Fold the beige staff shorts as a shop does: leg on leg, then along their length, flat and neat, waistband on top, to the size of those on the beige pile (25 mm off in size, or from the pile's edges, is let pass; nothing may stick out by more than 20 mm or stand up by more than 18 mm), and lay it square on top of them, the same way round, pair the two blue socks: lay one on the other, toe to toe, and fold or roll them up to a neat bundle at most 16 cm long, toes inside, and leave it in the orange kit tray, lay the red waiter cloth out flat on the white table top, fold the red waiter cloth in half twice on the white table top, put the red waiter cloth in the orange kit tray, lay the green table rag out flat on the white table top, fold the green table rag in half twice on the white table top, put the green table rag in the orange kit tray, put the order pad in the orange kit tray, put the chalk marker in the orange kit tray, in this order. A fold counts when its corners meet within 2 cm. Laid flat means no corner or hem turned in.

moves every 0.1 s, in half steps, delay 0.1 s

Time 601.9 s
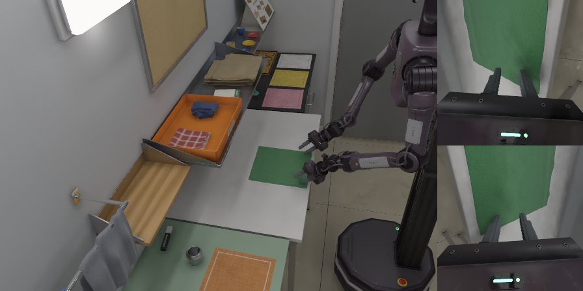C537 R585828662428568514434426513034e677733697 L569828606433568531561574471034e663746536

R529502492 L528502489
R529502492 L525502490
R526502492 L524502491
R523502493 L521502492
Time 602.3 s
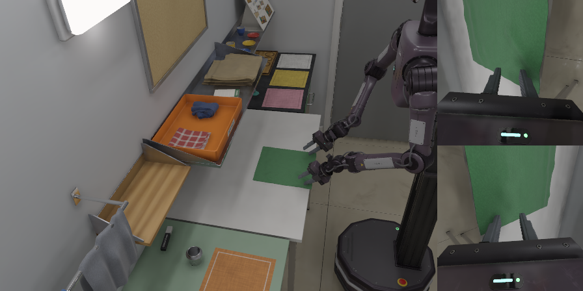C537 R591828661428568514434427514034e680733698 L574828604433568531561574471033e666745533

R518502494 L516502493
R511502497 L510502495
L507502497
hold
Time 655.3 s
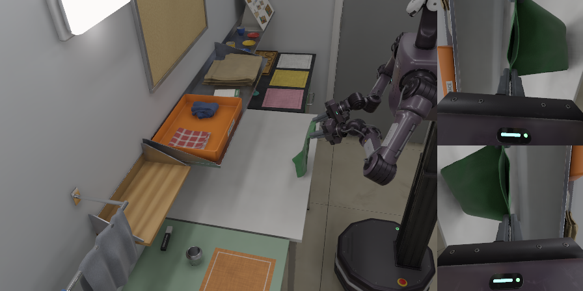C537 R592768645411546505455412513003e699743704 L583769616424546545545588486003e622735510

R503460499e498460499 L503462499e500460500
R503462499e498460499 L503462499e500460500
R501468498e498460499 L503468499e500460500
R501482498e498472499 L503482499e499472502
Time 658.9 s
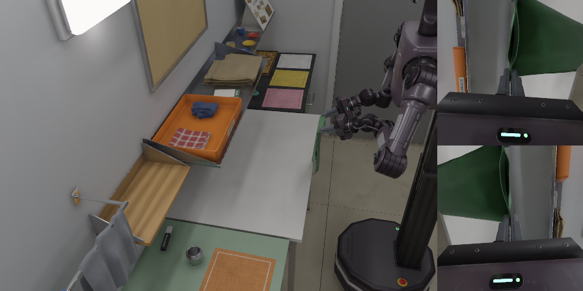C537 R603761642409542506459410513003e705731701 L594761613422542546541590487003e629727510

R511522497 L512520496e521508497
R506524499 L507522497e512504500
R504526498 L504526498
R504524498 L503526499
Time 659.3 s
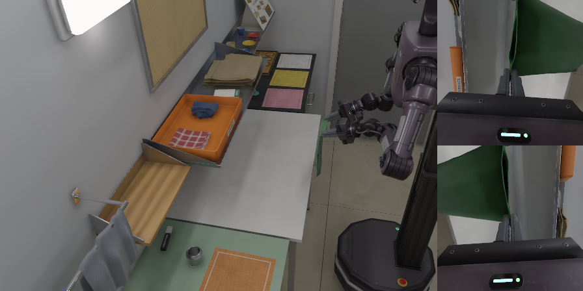C537 R605767642409541506460409513003e707732701 L596767612421541546540591487003e634730509

R504522498 L506524499
R504516498 L504516500
R503510499 L503510499
R499504502 L500502500
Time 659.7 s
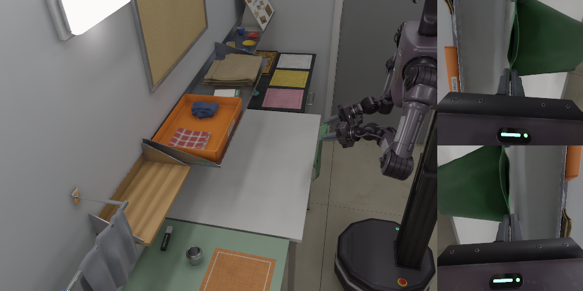C537 R605771641409541506460409513003e707732700 L596771612421541546540591487003e635730509

R496500502 L497500501
R491498504 L489498503499500497500
R485498505499500497500 L483496504
R480496506 L480496506499500497500
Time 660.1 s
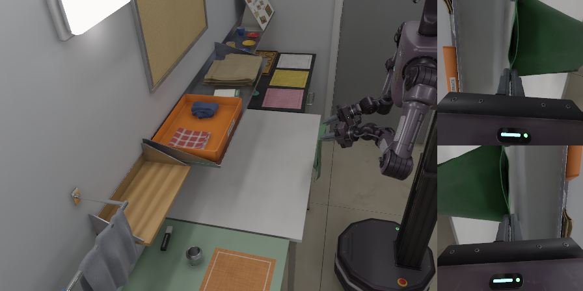C537 R603772642409542506459410513003e706732700 L594771613422542546541590487003e635730509

R474496508499500497500 L474498508499500497500
R471498508499500494500 L470498510498500496500
R468496511 L468498511499500494500
R465496511498500496500 L468498511499500494500
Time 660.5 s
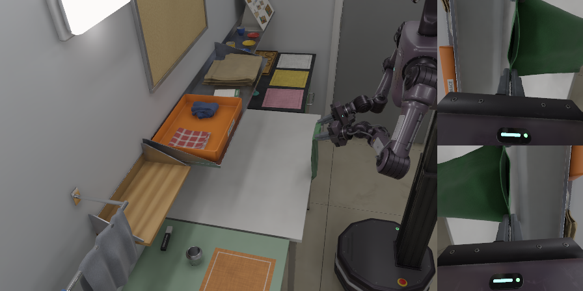C537 R597771644411544506457411513003e703732701 L588771615423545545543589486003e632729510

R468500511499500494500 L467498508499500494500
R468500511499500494500 L467500508499500494500
R467500508499500494500e476494509 L466502509499500494500
R466502509499500494500e476494509 L468502511499500494500
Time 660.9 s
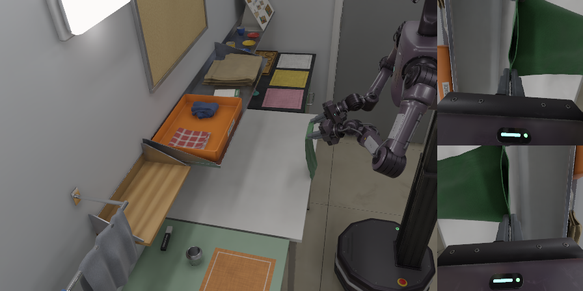C537 R589771646412548506454413514003e699732702 L580772617425548545547587486003e628727510

R468504511499500494500 L468502511499500494500
R470504510497500493500 L469504509497500493500
R471506508497498493500 L470506510
R471510508499500494500 L473510509499502494500e484494507
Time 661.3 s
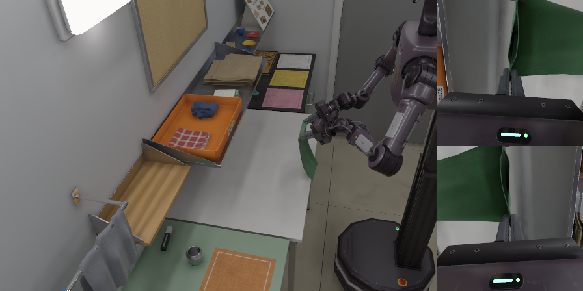C537 R581773649415552505450415516003e695731703 L572772620426552544550585484003e625726511

R474514508499500494500 L474514508499502494500
R475520506497500493500 L475520506497500493500
R474524508497500493500 L477524507498500492500
R476524509499500494500 L476524509500500493500
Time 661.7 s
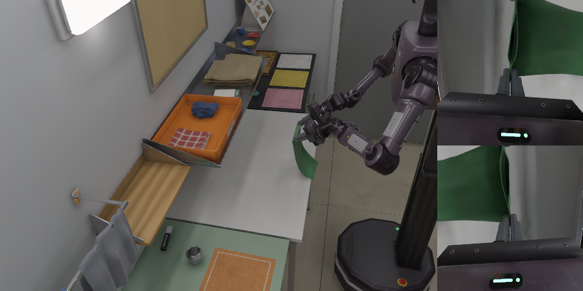C537 R575777651417556504446418517003e691732702 L566777622429556543554582483003e623725513

R477524507499500494500 L476526509499500494500
R477526507497500493500 L477526507499500494500
R477524507497500493500 L477524507499500494500
R476522509499498494500 L475522506499500494500
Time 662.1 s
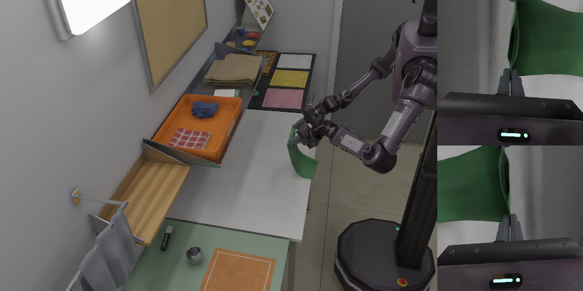C537 R569783653420559503442421518003e688733699 L560783623432559543558580482003e622727516

R475522506499498494500 L477522507497500493500
R477522507499500494500 L477522507497500493500
R477522507499500494500 L477522507499500494500
R477520507498500496500 L478520505499500494500
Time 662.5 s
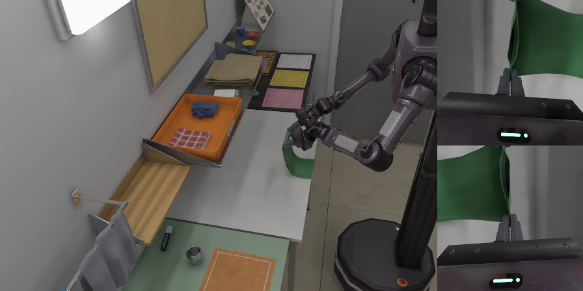C537 R563788654422563502439423519003e684734697 L554788625434563542561577481003e621728520

R481518505498500496500 L480518506
R485516505 L485516505499500497500
R490510505499500497500 L491512504499500497500
R493506503 L493506503
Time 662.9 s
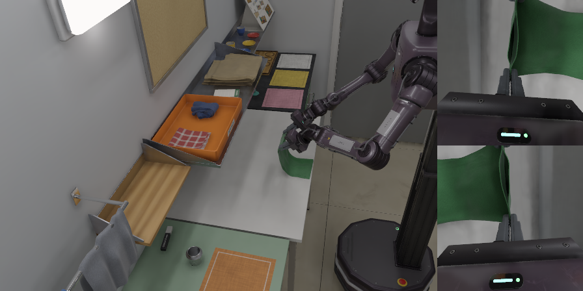C537 R559793656424564502437425520003e680735694 L550793627436565541564575481003e620729524

R497504501 L497502501
L500500500
hold
R503498499
hold
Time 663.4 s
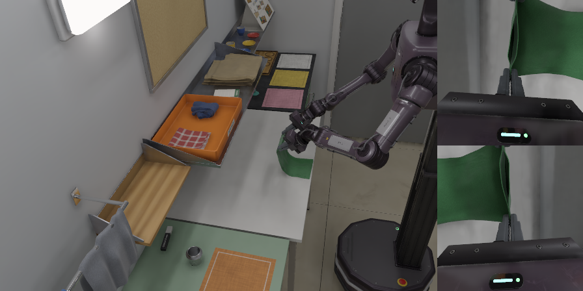C537 R558793656424565501436425520003e679735693 L549793627436565541564575480003e619730526

hold
hold
hold
R503498502
hold
R503498499
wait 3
R497498501 L498500499
R493498503499500497500 L494500501499500497500
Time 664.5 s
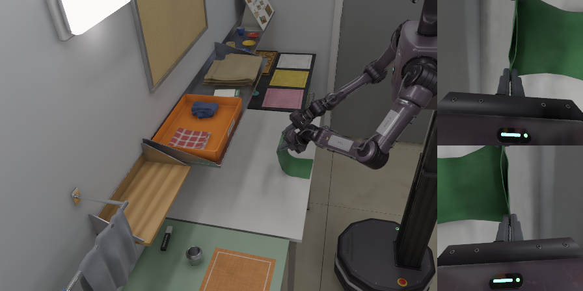C537 R558793656424565501436425520003e679735694 L549793627436565541564574480003e620730526

R488500504499500494500 L488498504498500496500
R482502506499500494500 L482500506499500494500
R477506507497500493500 L477508507498500492500
R480514506498500492500 L480514506498500492500
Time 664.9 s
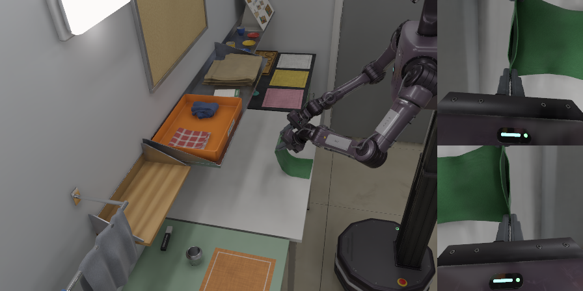C537 R555794657426567501434427520003e676735692 L546794628438567541566573480003e618730528

R491518504498500492500 L489516503497500493500
R502516501499500494500 L501518498499500494500
R508512498499500497500 L507512497499500497500
R509508496 L509506496
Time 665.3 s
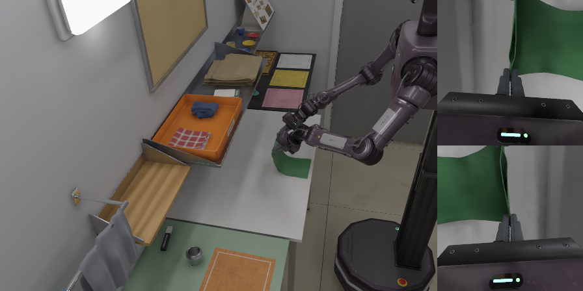C537 R552798658430571500431431521003e673735690 L543798629442571540570569479003e617730532

R509506496 L509504496
R509506496 L509506496
R514508497 L515510495
R519512495 L520514494
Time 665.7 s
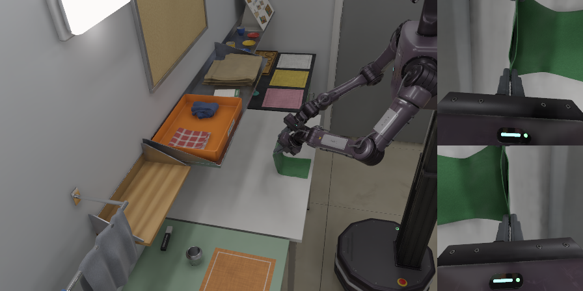C537 R553800657430571500430432521003e673736690 L544799628442571540570568478003e618730532

R526516492 L526516492
R531518491 L529516492
R531518491 L531518491
R529518492 L531520491
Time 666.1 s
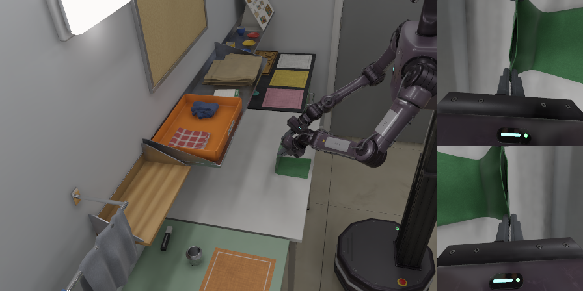C537 R558803656430571500430432521003e677737690 L549803627442571540570568478003e620731530

R529522492501500503500 L529520492501500503500
R529522492 L529522492
R529520492501500503500 L530520490501500503500
R530520490502500504500 L527520491501500506500
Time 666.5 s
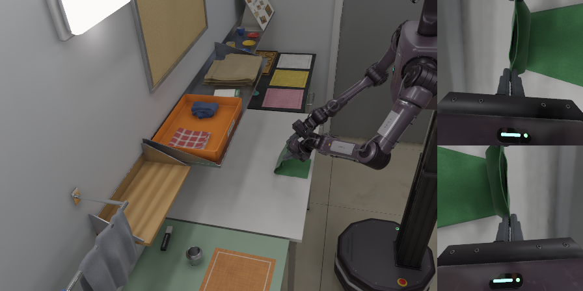C537 R564808654429570500431430521003e681738690 L555808625441571540569569479003e623733528

R526520492 L526520492
R522518495501500503500 L523516493501500503500
R517512496 L517510496
R511506497501500503500 L509508496
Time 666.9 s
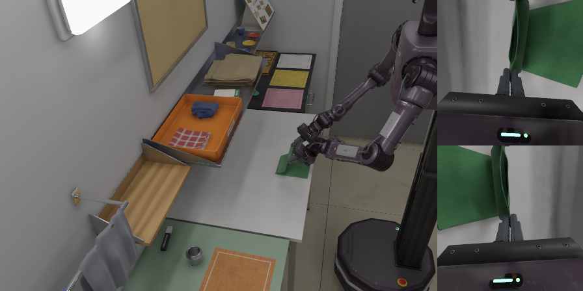C537 R569812653427569501433429520003e684738690 L560812623439569540567571479003e625734527

hold
L503500499
L503498499
hold
hold
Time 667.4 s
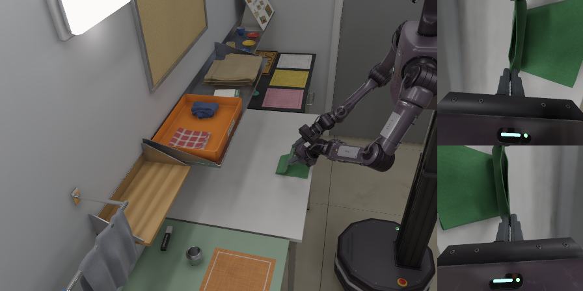C537 R571813652426568501434428520003e684739690 L562813623439569540567571479003e626734527

hold
R506498499 L504498498502500501500
R509498496 L508498498
R515498495 L514498497501500503500
R520498494501500503500 L518496494
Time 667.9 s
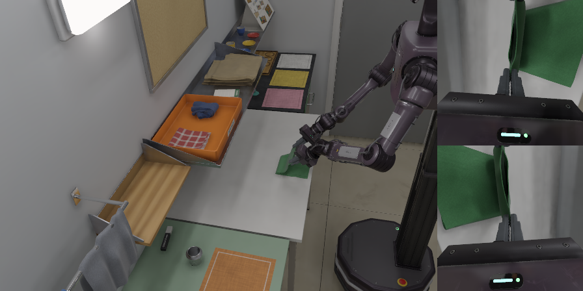C537 R572813652426568501434428520003e685739690 L563813623439568541566572480003e626734526

R526498492 L524496491501500503500e501498491
R527496491501500503500 L527498491
R526498492501502503500 L523498493501500503500
R522498495 L520498494501500503500
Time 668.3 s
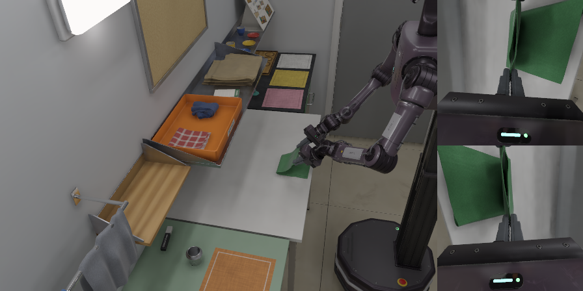C537 R577813650425566501435426520003e688739691 L567813621438567541565573480003e627734524

R515498495501500503500 L515498495
R509498496 L508498498
hold
R503498499 L503500499
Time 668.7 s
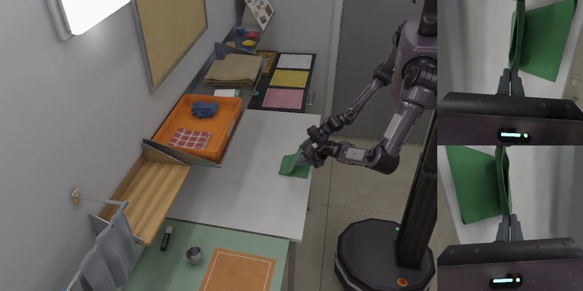C537 R580813649424565502436425520003e690739691 L570813620437566541564574480003e628734523

hold
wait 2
R503500499 L504500498
R506504499 L506502499
R511508497 L511508497501500503500
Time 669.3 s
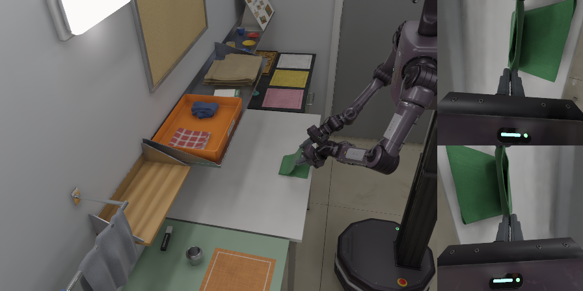C537 R580813649424565502436425520003e691739691 L570813620437566541564574480003e629734522

R517510496 L514512497
R518514494501500503500 L518516494
R519518495 L519518495499500502500
R518518497 L517520496501500503500
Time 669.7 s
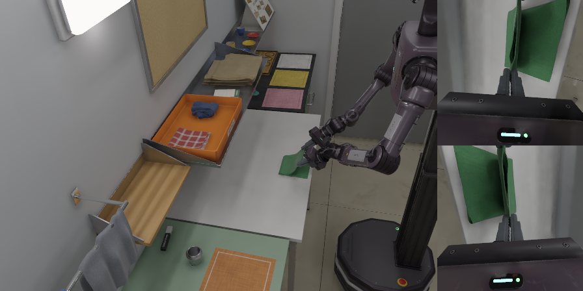C537 R582816649424565502437425520003e692739690 L572816620436565542563575480003e630735523

R518518497502500501500 L517522496
R517518496 L517522496501498503500
R517520496501500503500 L515522495
R515520498 L514522497501500503500
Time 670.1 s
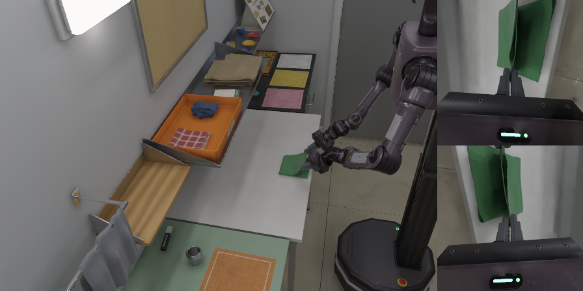C537 R586820648423564502438424519003e693740689 L576821619435564542562576481003e632737525

R517520496501500503500 L514522497
R514520497501500503500 L512522496501500503500
R511516497501500503500 L511518497501500503500
R508510498 L509512496
